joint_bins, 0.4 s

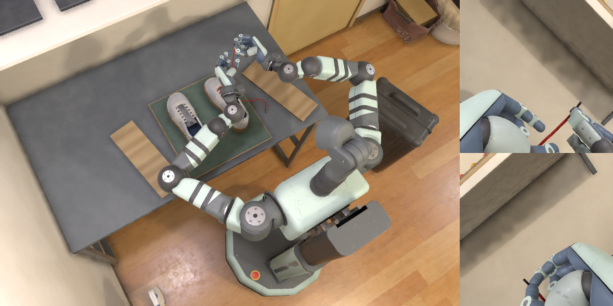R joints 93 41 111 114 32 45 16, 588 -19 1171, 48 88 -1, 88 -48 0, 0, tips 14 34 91, 16 45 92, 6 38 53, -9 36 47. L joints 81 36 103 117 -4 57 -9, 579 -16 1128, 51 -85 12, -86 -51 1, 9, tips 13 -24 104, 13 -55 105, 5 -37 63, -8 -34 56. Torso joints 640. Base. Camera -35 455 2260, 26 -23 -94, -52 -85 6

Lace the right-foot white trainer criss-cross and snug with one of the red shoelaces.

128 128 128 128 128 128 128 2 128 128 128 128 128 128 128 128 128 128 128 128 130 122 127 123 128 129 128 30 128 128 128 128 128 128 128 128 128 128 128 128 128 128 128 128
